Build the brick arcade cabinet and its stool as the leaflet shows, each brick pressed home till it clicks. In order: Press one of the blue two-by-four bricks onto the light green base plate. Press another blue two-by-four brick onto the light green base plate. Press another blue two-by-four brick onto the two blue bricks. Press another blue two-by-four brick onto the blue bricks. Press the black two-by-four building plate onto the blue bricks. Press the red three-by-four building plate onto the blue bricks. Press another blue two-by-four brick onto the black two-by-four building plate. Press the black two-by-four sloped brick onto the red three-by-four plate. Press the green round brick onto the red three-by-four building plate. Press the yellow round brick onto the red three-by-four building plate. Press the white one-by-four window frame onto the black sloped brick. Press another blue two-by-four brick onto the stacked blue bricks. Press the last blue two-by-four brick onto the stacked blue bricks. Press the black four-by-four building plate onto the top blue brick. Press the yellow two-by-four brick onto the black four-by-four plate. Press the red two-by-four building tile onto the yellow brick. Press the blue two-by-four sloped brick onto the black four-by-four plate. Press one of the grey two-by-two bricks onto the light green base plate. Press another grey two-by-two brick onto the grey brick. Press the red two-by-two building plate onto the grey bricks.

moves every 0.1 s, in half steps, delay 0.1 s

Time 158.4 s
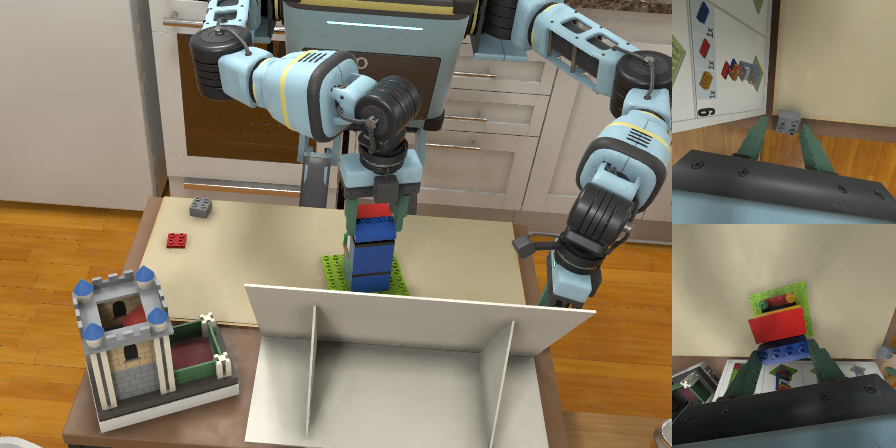C540 R528702485500600500598500520062e467657531 L593727462483598495519508598044e635663534

R499514508499496492500
R497514508
R498510506
R500510504
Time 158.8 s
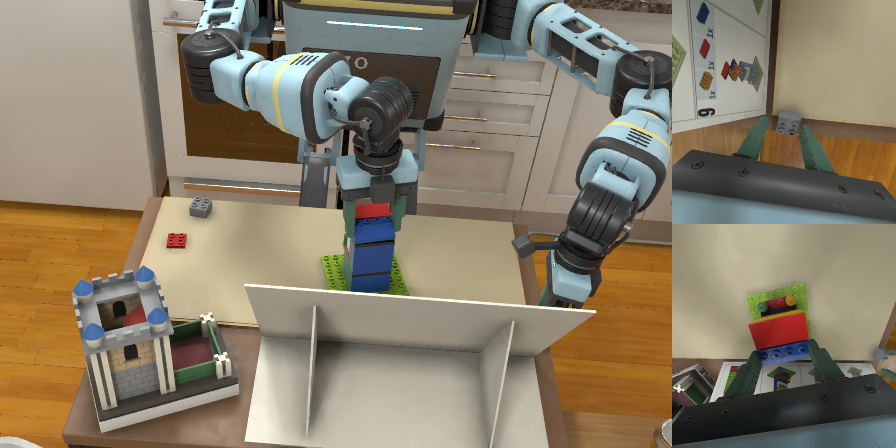C540 R527703486503600499598497521062e463659531 L593727462483598495519509598044e635663534

R500510504
hold
R498510502
R498510500
R500510498
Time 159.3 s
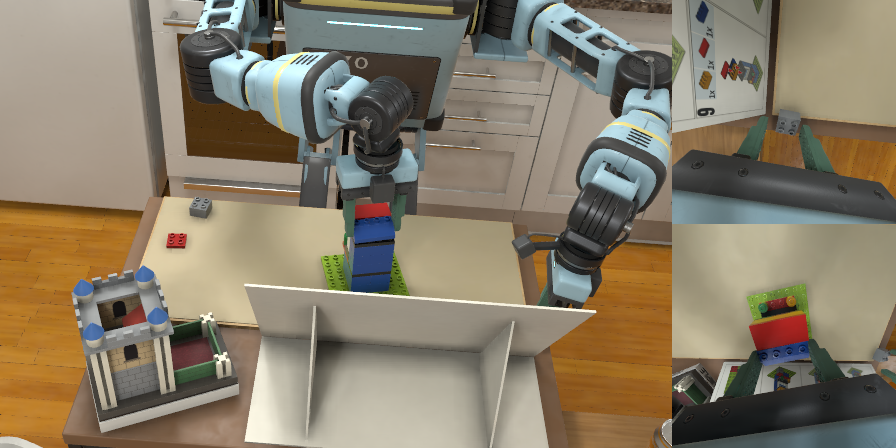C540 R527703486503600500598497521062e463659531 L593727462483598495519508598044e635663534

hold
R502510498
R504510500
R504510502
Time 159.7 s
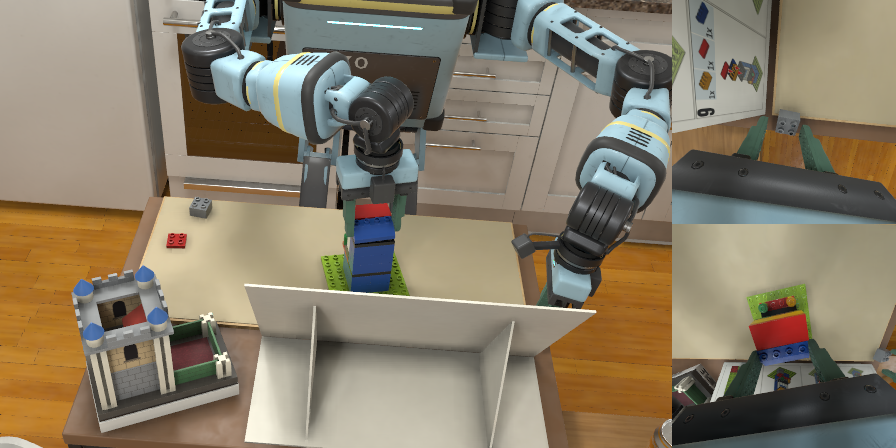C540 R527703486502600500598498521062e464659531 L593727462483598495519509598044e635663534

R502510502
R500512500
R500518500
R500526500
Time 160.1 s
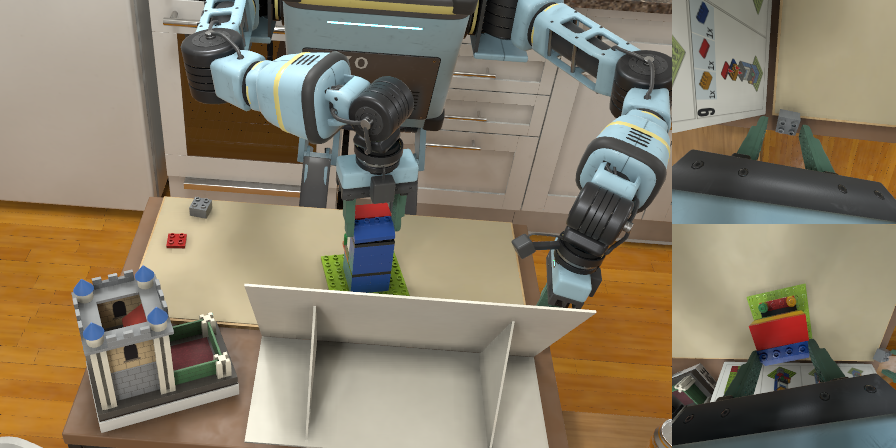C540 R527703486502600500598498521062e464659531 L593727462483598495519509598044e635663534

R502538500
R502548500
R500550500
R500546500
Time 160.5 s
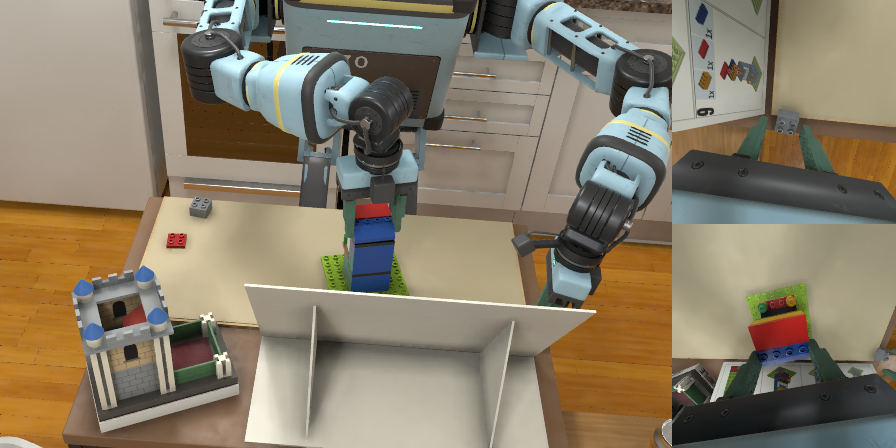C540 R528704486503600498598498521063e463660531 L593727463483598495519509598044e635663534

R500534500
R500520500
R500518500
hold
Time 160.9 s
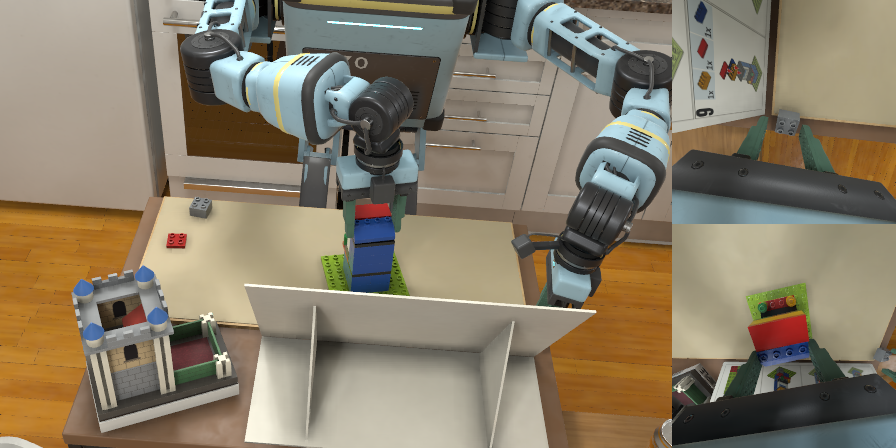C540 R528704486503600499598498521062e463660531 L593727462483598495519508598044e635663534

hold
hold
hold
R500510500500502500500
R500504500500504500500e498494500
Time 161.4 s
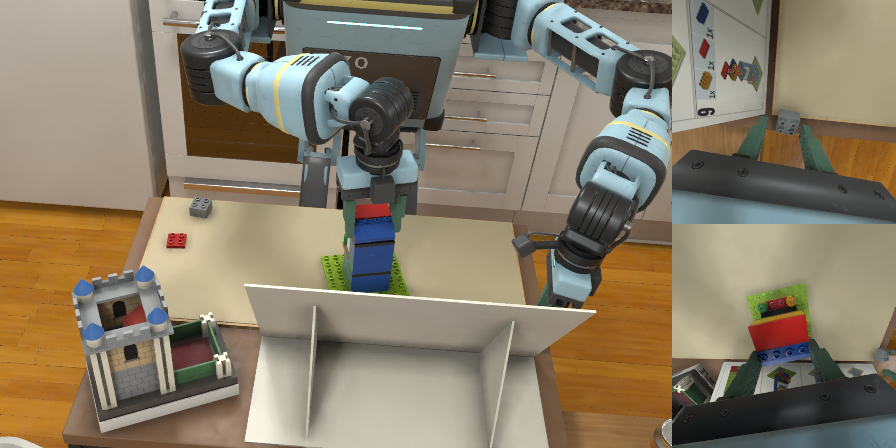C540 R528704486503600498598498520062e463660531 L593727462483598495519509598044e635663534

R502502500
R504502502
R502502502
R498502502
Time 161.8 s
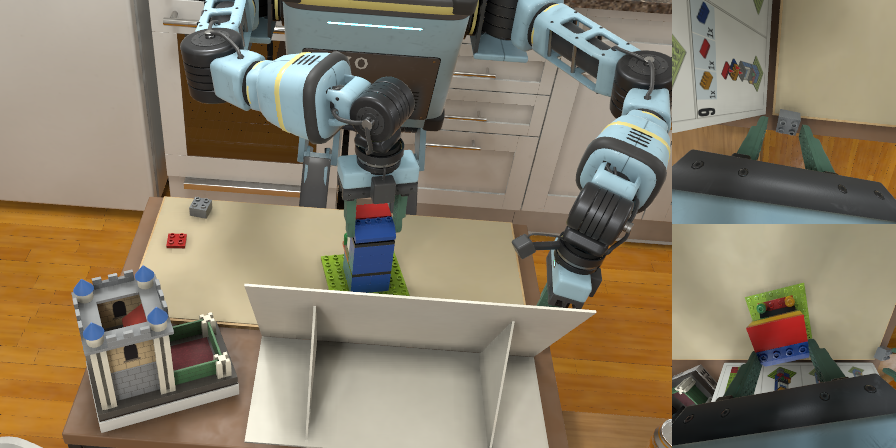C540 R528704486502600499598498520062e463659531 L593727462483598495519509598044e635663534

R498502500
R498502498
R498502496
hold
